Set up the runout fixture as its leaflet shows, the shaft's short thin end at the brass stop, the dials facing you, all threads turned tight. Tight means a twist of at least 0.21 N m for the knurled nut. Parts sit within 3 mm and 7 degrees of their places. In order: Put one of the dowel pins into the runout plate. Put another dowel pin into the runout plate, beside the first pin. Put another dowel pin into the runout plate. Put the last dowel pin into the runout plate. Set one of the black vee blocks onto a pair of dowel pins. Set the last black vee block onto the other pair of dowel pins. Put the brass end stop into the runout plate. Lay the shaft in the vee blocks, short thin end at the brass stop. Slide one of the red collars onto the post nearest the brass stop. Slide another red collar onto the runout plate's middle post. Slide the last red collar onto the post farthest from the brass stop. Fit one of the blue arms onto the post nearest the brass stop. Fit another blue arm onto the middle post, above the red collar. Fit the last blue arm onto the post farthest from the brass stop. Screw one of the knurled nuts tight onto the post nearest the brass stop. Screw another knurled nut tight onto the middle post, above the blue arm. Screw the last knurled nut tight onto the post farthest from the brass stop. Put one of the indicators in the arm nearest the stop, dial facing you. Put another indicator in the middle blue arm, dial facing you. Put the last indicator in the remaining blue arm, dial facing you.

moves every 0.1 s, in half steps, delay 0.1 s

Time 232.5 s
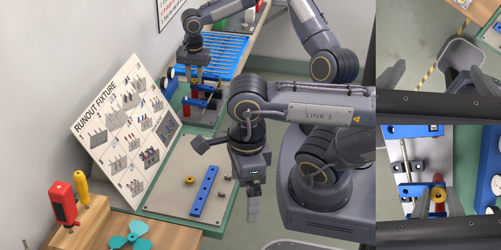C536 R496720614500600500408500538027e570634623 L521668419500600500485500599110e598613409

R502498501499618502500e496478483
R502498501499618502500
R504500501500616500500
R504500501500618500500e492482482
R502500501500618500500
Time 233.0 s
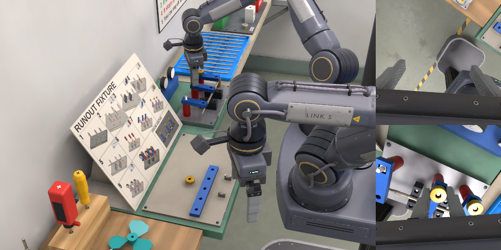C536 R496720614499600500491500600027e568628618 L521668419500600500485500599110e598613409

R502500501498618499500
R503500499500618500500
R503500499500618500500e492484482
R503500499500618500500
R503500499500618500500
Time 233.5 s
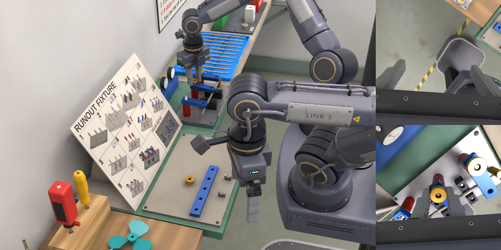C536 R496720614500600500585500553027e565623613 L520668419500600500485500599110e598613409

R503500499499616502500
R503500499499616502500e493488480
R503500499500616500500
R502498501500610500510
R502498501499570502500
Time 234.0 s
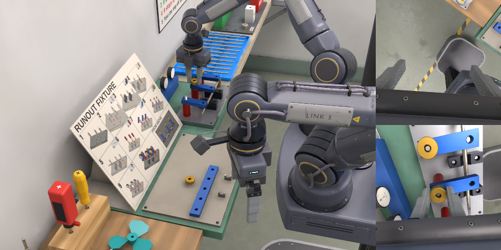C536 R497720614500600500586500449027e562619607 L521668419500600500485500599110e598613409

R502498501499526502500
hold
hold
hold
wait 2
R503500499500452500500
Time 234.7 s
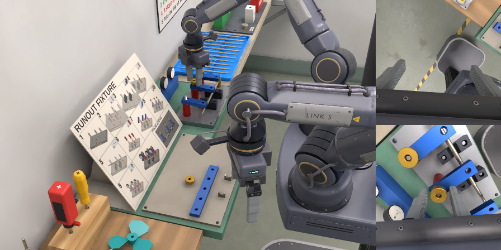C536 R497720614499600500567500425037e562618605 L520668419500600500485500599110e598613409

R503500499500402500500e510514523
R502498501500384500500
R502498501500386500500
R503500499500384500500
R503500499502384501500e510518525
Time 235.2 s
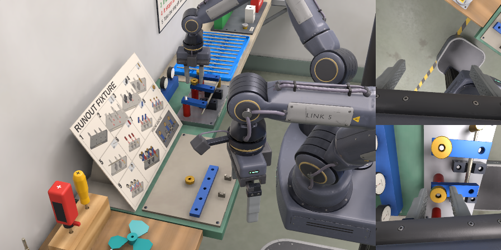C536 R497720614499600500600500495037e564621610 L521668419500600500485500599110e598613409

R502498501502384501500
R502498501500384500500
R503498499500384500500
R503500499500384500500e508522524
R503500499500384500500
